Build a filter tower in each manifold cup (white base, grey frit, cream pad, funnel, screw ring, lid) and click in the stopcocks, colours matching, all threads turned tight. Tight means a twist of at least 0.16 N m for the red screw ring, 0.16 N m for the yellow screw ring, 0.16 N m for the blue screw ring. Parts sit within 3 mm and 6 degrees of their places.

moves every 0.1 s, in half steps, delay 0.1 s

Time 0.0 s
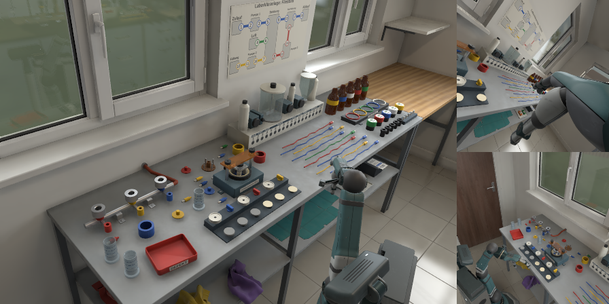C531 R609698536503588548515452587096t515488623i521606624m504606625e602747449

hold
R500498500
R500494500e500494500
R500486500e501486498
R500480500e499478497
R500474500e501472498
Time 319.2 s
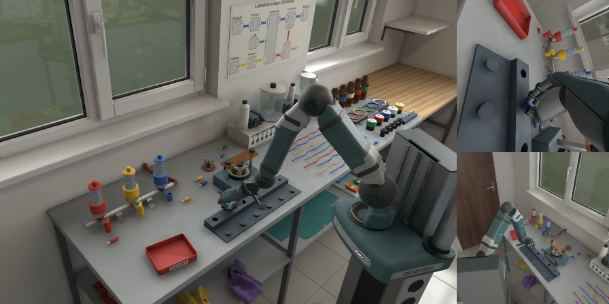C531 R515741539499592540400500497006t517537623i523557624m505559624e572609508

R501482498
R498460499
R490438502
R476430504500498500500
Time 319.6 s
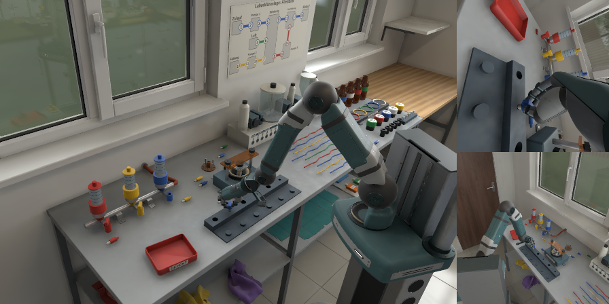C531 R514736539499592540400500497006t517537623i523557624m505559624e574606507

R448444507500496500500
R422464510501496503500
R403482515500496504500
R396490516499496506500
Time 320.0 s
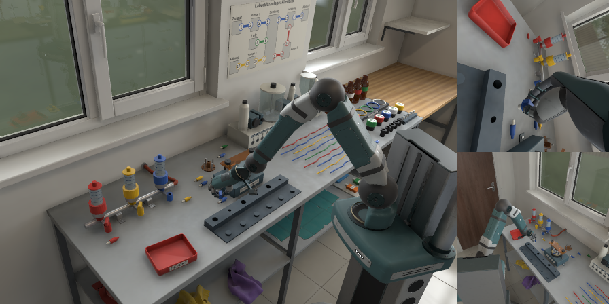C531 R502726541497592540400499495006t517537623i523557624m505559624e578602504

R391492516499498506500
R389492515499498506500
R390492513499498506500
R392494514499498506500
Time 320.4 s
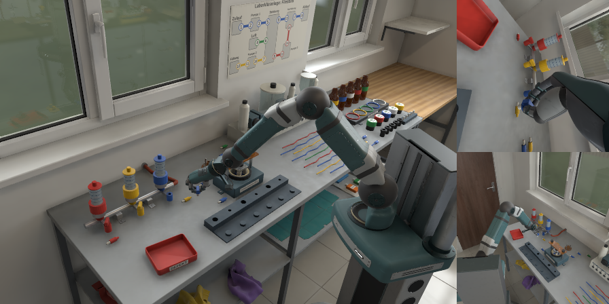C531 R480724544493592539400496493006t517537623i523557624m505559624e569610505

R403502524
R416514534
R436522539501502503500
R455524536
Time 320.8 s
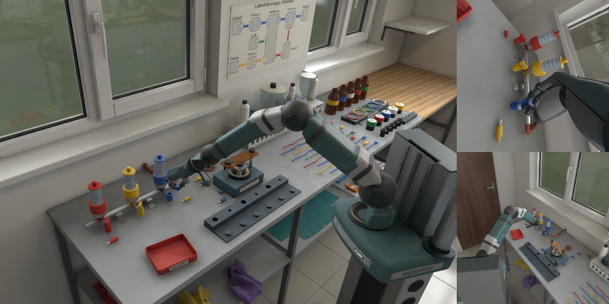C531 R460725550492592539400494493006t517537623i523557624m505559624e559622508

R475518526t503529485i496478488
R487510514
hold
hold
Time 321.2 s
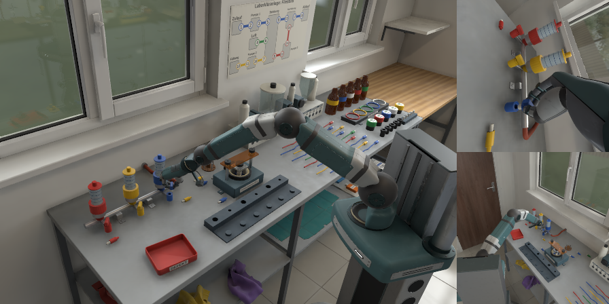C531 R455729554492591539400493494006t517537622i522557624m505558624e555630511

R500500500500500500500
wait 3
R496506505499502502500
R491512509
R489518510499502502500
